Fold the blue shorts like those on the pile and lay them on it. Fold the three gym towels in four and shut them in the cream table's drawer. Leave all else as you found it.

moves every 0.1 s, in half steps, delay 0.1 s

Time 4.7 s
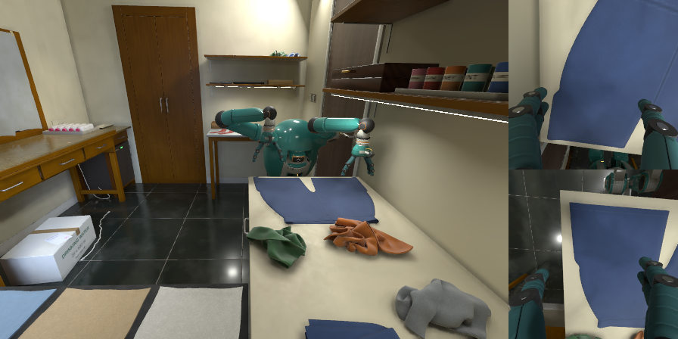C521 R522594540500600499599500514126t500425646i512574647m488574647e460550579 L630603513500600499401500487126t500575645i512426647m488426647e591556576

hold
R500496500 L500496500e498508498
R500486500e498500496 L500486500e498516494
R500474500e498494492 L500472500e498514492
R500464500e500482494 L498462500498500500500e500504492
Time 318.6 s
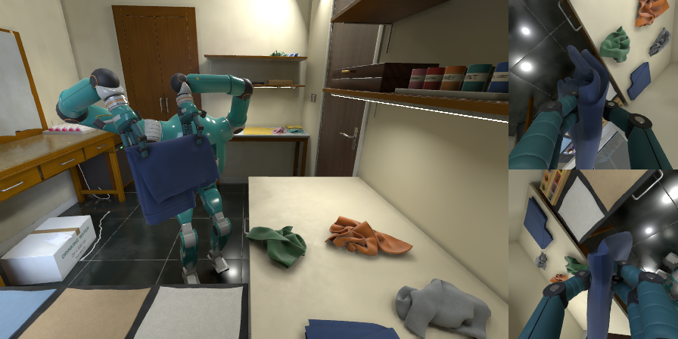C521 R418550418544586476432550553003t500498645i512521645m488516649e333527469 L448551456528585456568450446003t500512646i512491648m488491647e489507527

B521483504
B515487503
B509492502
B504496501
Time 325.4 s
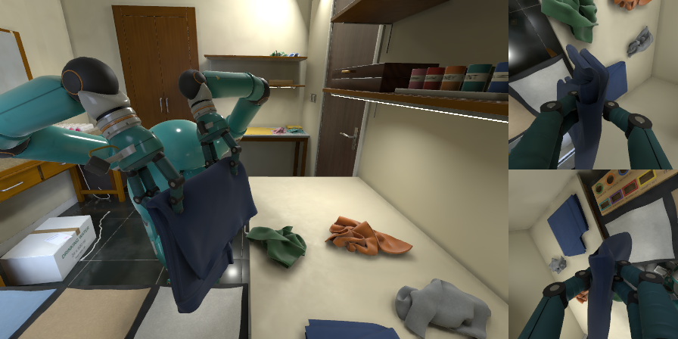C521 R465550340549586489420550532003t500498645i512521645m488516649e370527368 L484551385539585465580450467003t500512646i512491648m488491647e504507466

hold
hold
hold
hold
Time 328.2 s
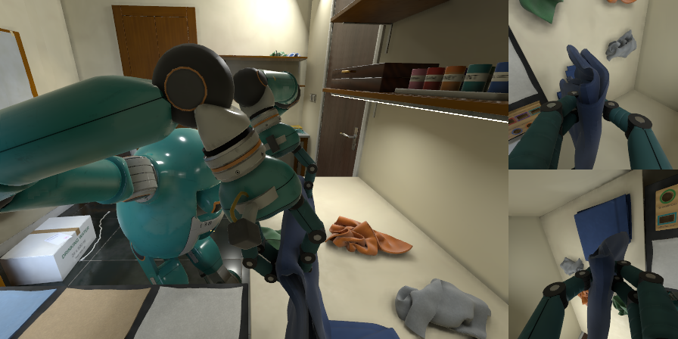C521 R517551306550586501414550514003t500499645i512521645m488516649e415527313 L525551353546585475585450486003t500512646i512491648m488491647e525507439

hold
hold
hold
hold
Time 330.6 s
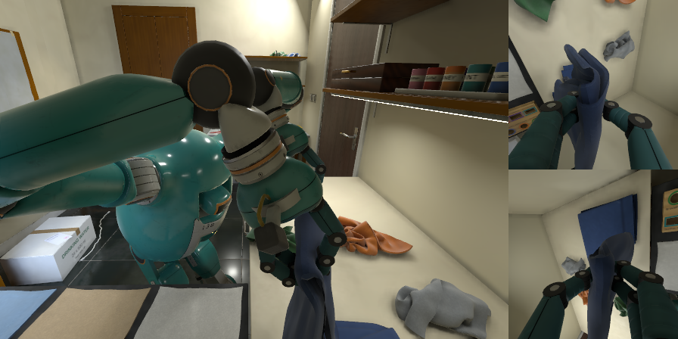C521 R520550305551586501414550512003t500499645i512521645m488516649e420527309 L527551353546585476586450487003t500512646i512491648m488491647e527507437

hold
hold
hold
hold
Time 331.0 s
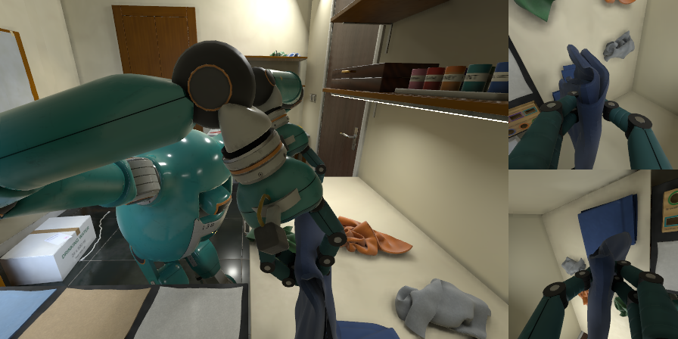C521 R520550305551586501414550512003t500499645i512521645m488516649e420527309 L527551353546585476586450487003t500512646i512491648m488491647e527507437

hold
hold
hold
hold
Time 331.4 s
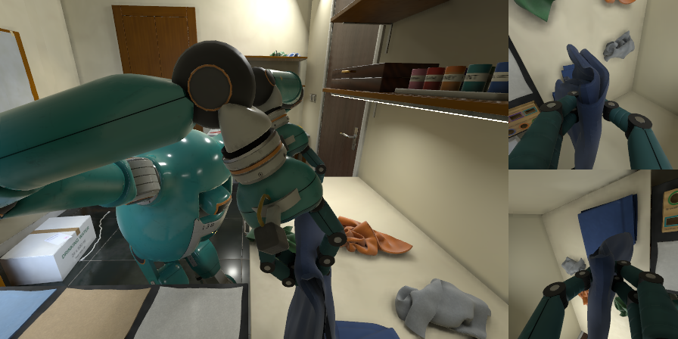C521 R520550305551586501414550512003t500499645i512521645m488516649e420527309 L527551353546585476586450487003t500512646i512491648m488491647e527507437

hold
hold
hold
hold
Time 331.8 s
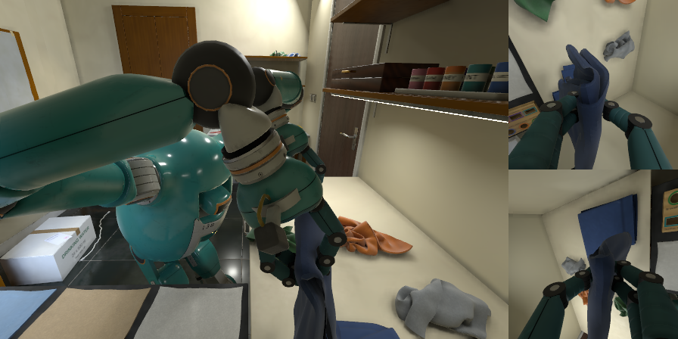C521 R520550305551586501414550512003t500499645i512521645m488516649e420527309 L527551353546585476586450487003t500512646i512491648m488491647e527507437

hold
hold
hold
hold
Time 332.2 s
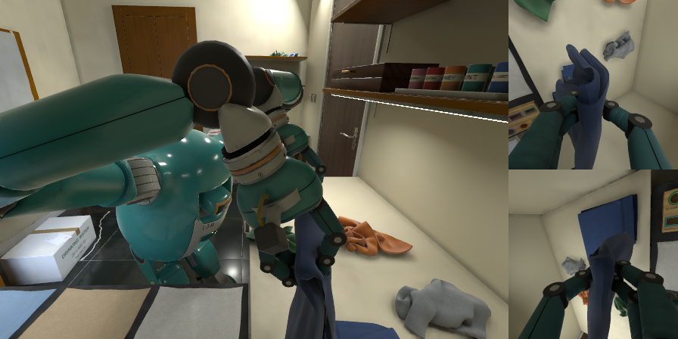C521 R520550305551586501414550512003t500499645i512521645m488516649e420527309 L527551353546585476586450487003t500512646i512491648m488491647e527507437

hold
hold
hold
hold
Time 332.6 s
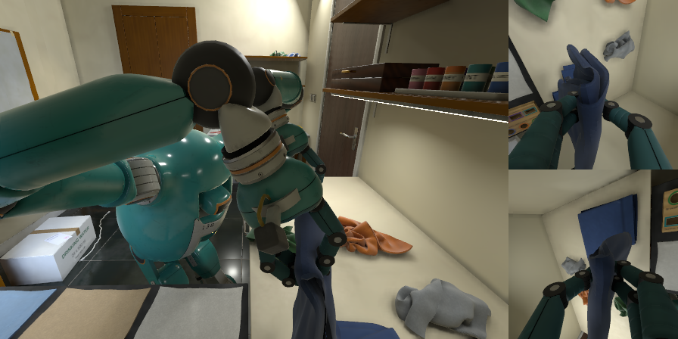C521 R520550305551586501414550512003t500499645i512521645m488516649e420527309 L527551353546585476586450487003t500512646i512491648m488491647e527507437

hold
hold
hold
hold
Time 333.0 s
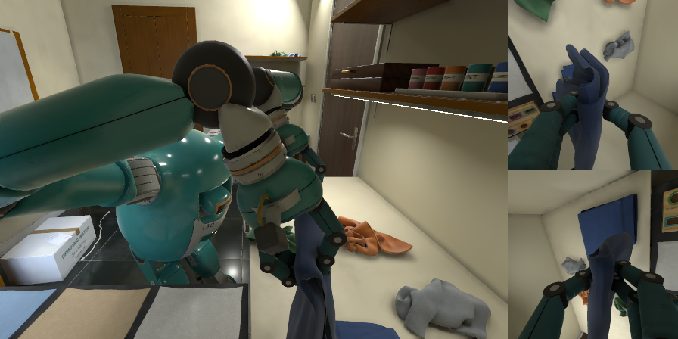C521 R520550305551586501414550512003t500499645i512521645m488516649e420527309 L527551353546585476586450487003t500512646i512491648m488491647e527507437

hold
hold
hold
hold
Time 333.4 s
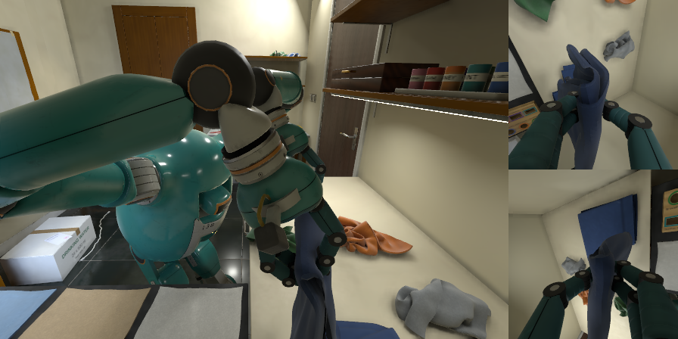C521 R520550305551586501414550512003t500499645i512521645m488516649e420527309 L527551353546585476586450487003t500512646i512491648m488491647e527507437

hold
hold
hold
hold
hold
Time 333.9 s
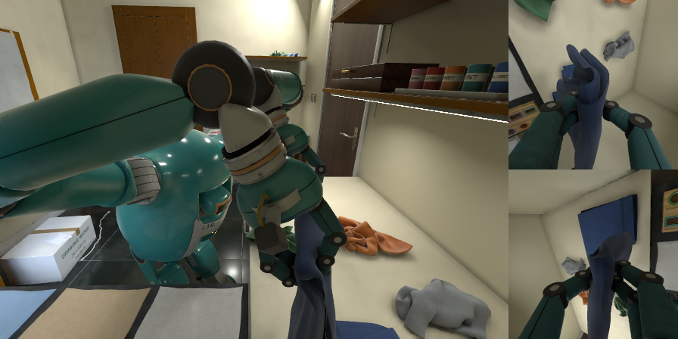C521 R520550305551586501414550512003t500499645i512521645m488516649e420527309 L527551353546585476586450487003t500512646i512491648m488491647e527507437

hold
hold
R491502489499498503500 L487502489499498503500
R483506478500496504500 L475506477500496504500
R479508471501494506500 L471508470500494504500
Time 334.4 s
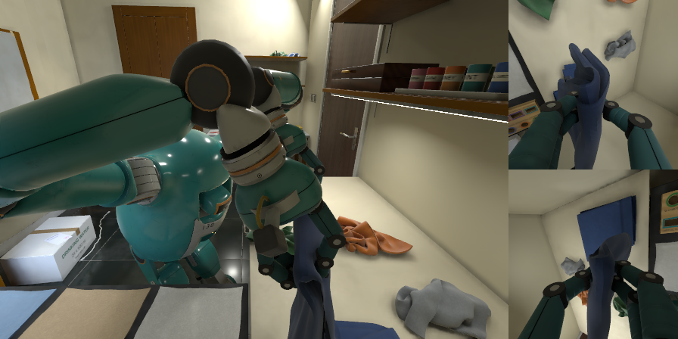C521 R519551304549587501414549511003t500499645i512521645m488516649e420527309 L525551351545586476586451488003t500512646i512491648m488491647e526508436

R479508471501494506500 L471508470500494504500
R480506473500496504500 L473508474500496504500
R480506473500496504500 L472508475499496505500
R480508473501494506500 L471506473499496505500
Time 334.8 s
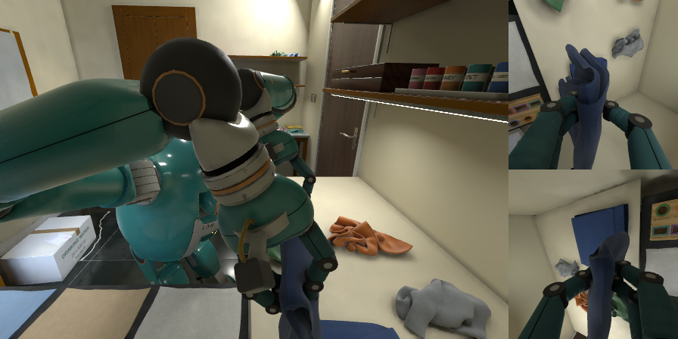C521 R514553297546589504411545509003t500499645i512521645m488516649e419528308 L519553345543588478588454491003t500512646i512491648m488491647e520510428

R480508473501494506500 L472506472501496506500
R481508472500496504500 L472508472501494506500
R481508472499496505500 L472508472499494505500
R486512471500494507500 L477512472500496507500e467516475
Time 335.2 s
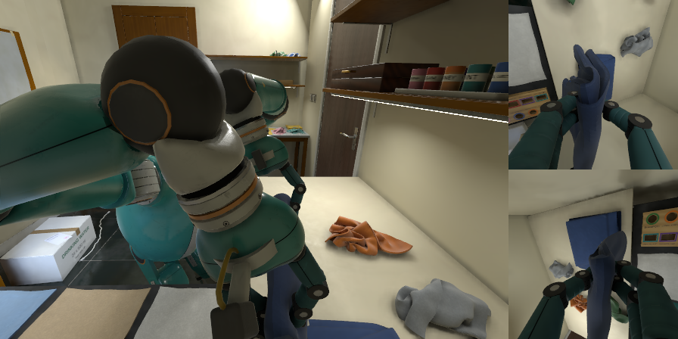C521 R509555291542590506409542506003t500499645i512521645m488516649e418529308 L512555339540590481591459495003t500512646i512491648m488491647e514514422

R492516470500494512500 L483516471499496510500e469518474
R495518471500496512500 L487518470499496510500
R495520471499496510500 L489520469499496510500
R494520469499496510500 L486518469499496510500
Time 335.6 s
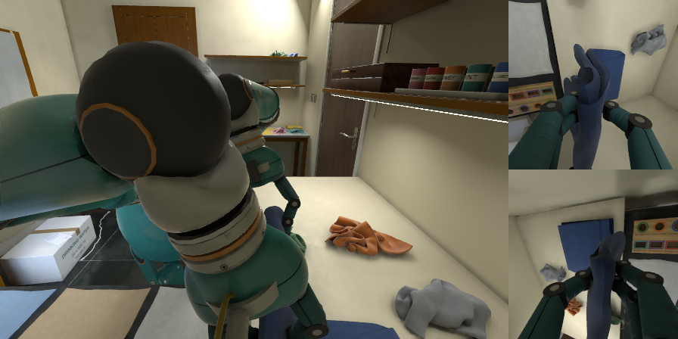C521 R507558285535593508406535502003t500499645i512521645m488516649e421529307 L509559333534592482594465497003t500511646i512491648m488491647e507518416

R494518469500496512500 L485518470499496510500
R496516472501496509500 L487516473501496509500
R496516477500496507500 L490516475500496507500
R497516483500496507500 L493516483499496505500
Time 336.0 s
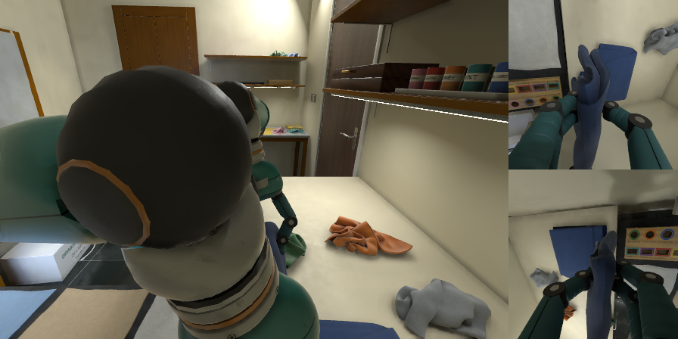C521 R506562279529595509404529500003t500499645i512521645m488516649e426530307 L506563327528594483596472500003t500511646i512491648m488491647e497527409

R499518491500498507500 L498518492499498505500
R505522497499500505500 L504520495
R507524500499500505500e504500502 L506522499500500504500
R503524501t500527482e504498500 L504524500500500504500
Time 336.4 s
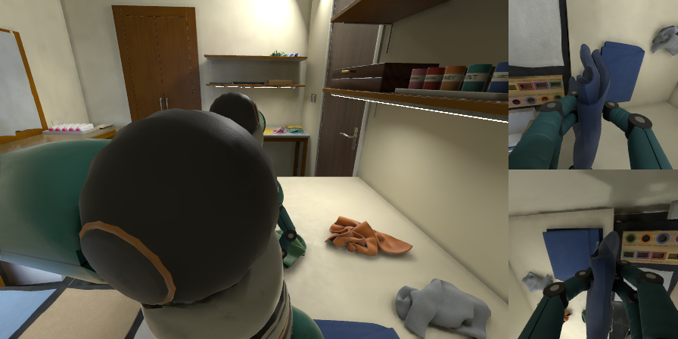C521 R506567277523597509403524498003t500499645i512521645m488516649e429531307 L505568325524596483597476501003t500511646i512491648m488491647e493531407

R503522501500500504500 L503524501499500505500
R507520500500500504500 L508520502
R517512502499500503500 L517512502500500504500t500481491i500517492m500516493
R522506501499500503500 L522506501m500515493
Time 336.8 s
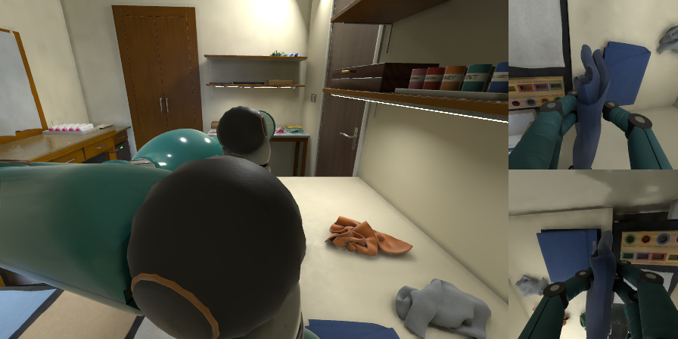C521 R508572277520597509402521498003t500499645i512522645m488517649e431531307 L507572325521596482598479502003t500511646i512491648m488491647e500532408

R522504501499500503500 L522506501t500484492i500515493m500513494
R522504501499500503500 L522504501499500503500
R523504500 L522504501
R523504500499500503500 L523504500499500503500t500484493
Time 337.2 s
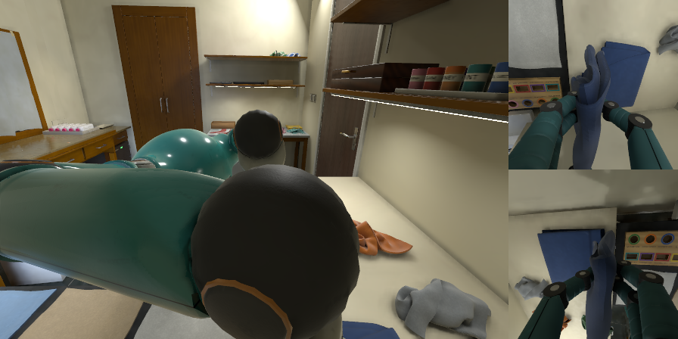C521 R512573277519598509402519499003t500499645i512522645m488517649e437531307 L511574325519597483598481501003t500511646i512491648m488490647e503533408

R523506500 L523506500
R522508501 L523506500501500502500
R521510500 L520510502
R518512499 L517514502
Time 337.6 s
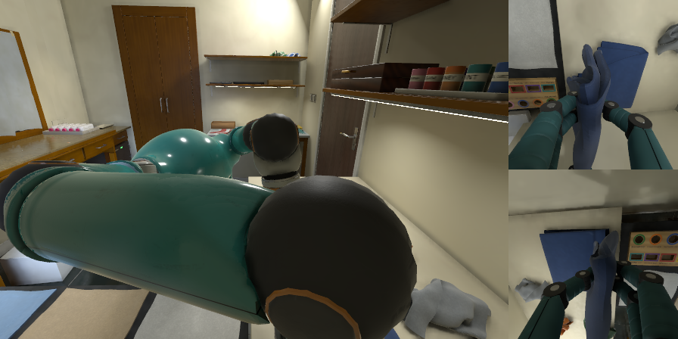C521 R518575277518598509402518499003t500499645i512522645m488517649e443532308 L517575325517597483598483501003t500511646i512491648m488490647e504535408

R517512502 L519514501
R517512502 L519514501
R518514499 L517512502
R519514501 L516514500e506502503
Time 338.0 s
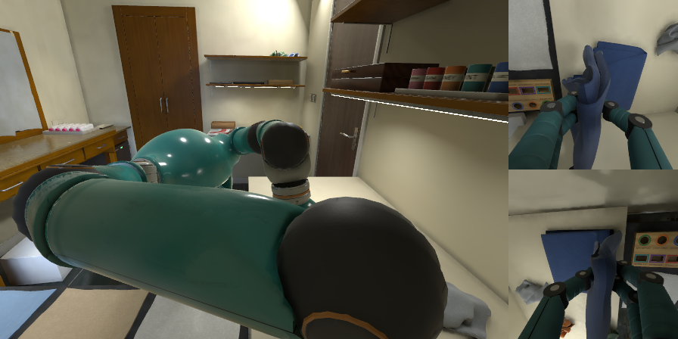C521 R521578277518598509402518499003t500499645i512522645m488517649e447533309 L521578325517597483598482501003t500511646i512491648m488490647e507536408

R519514501 L519514501
R517512502 L517512502t500482492i500516493m500514494
R514512501 L514514501t500484493i500515493m500513494
R513514499 L514514501
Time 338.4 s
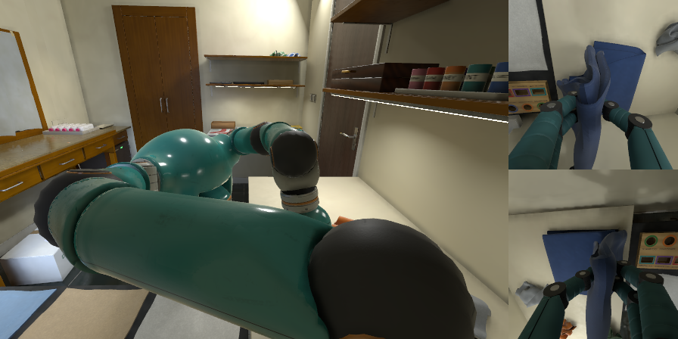C521 R525581277518598509402518499003t500499645i512522645m488517649e451535309 L525582325517597483598482501003t500511646i512491648m488490647e509537409

R513516499 L513514499499500498500
R513514499 L513512499
R513512502501500497500 L513514502501500497500
R514512501500498496500 L515514503
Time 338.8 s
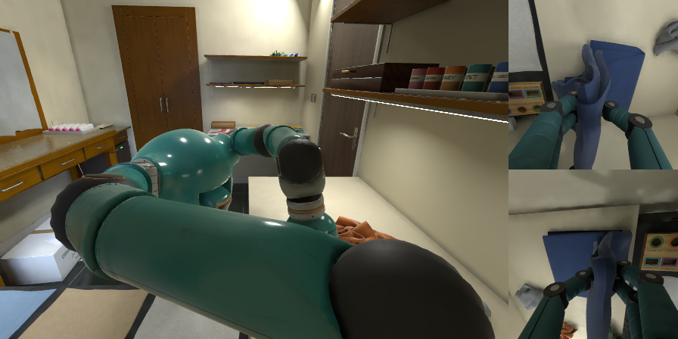C521 R528584277518598509402518499003t500499645i512522645m488517649e454537310 L527584325518597482598482501003t500511646i512491648m488490647e511539409

R516514500500500496500 L519512501500498496500
R522514501500500496500 L522512501499498494500
R523512500500500493500 L522512501500500493500
R523512500500500493500 L523512500501500495500
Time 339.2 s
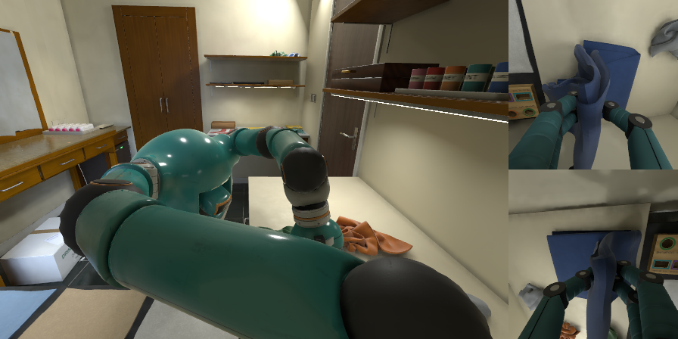C521 R533587277522597509402522498003t500499645i512522645m488517649e456538310 L532588325522596483597478502003t500511646i512491648m488490647e514540410

R522512501499500494500 L521514500501500495500
R521514500499500494500 L521514500499500494500
R521514500500500493500 L520514502499500491500
R519516501500500493500 L520514502499500491500
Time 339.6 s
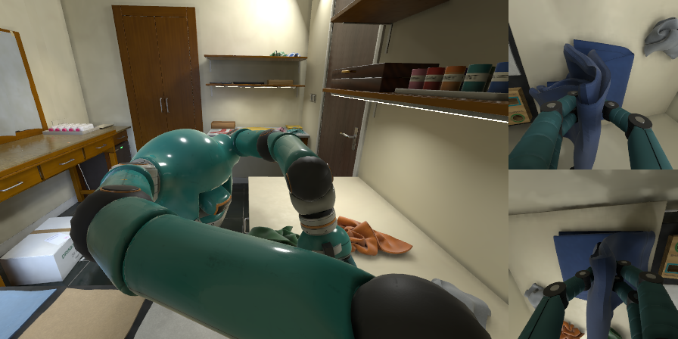C521 R537590277526596509404527499003t500499645i512522645m488517649e458541310 L537591325527595483596473502003t500511646i512491648m488490647e514542409

R519516501499500491500 L516516500500500493500
R519516501499500491500 L519516501500500493500
R519516501500500493500 L519516501500500493500
R519516501500498493500 L521516500499500491500
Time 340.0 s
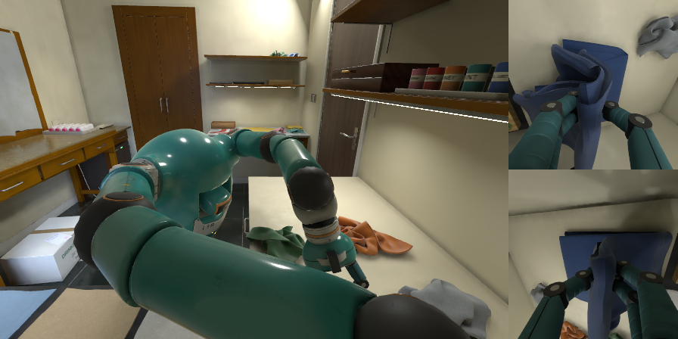C521 R541593277532594509405532499003t500499645i512522645m488517649e459543310 L540594325531593483595468501004t500511646i512491648m488491647e516543410

R519516501499498491500 L519516501499500491500
R514512501500500493500 L514514501500500493500
hold
R502500499
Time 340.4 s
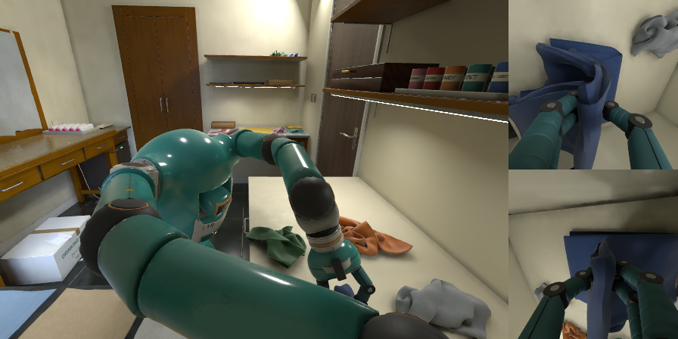C521 R545597277537593509407537498003t500499645i512522645m488517649e460546310 L545597325537591483593462501004t500512646i512491648m488491647e517545410

R500500500499500498500
hold
hold
hold
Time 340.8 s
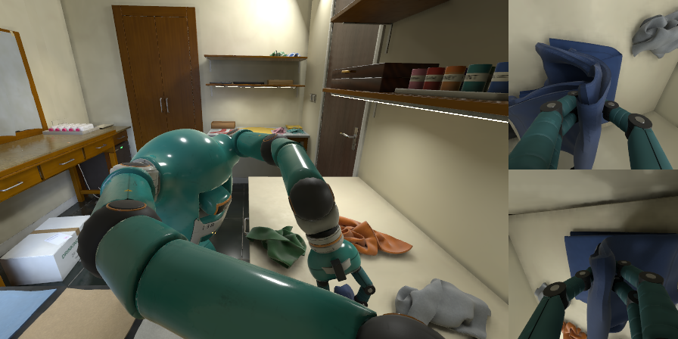C521 R546597277537592509407538498003t500499645i512522645m488517649e459546310 L545597325537591483593462501004t500512646i512491648m488491647e517545410

hold
hold
L499498503
R501498502
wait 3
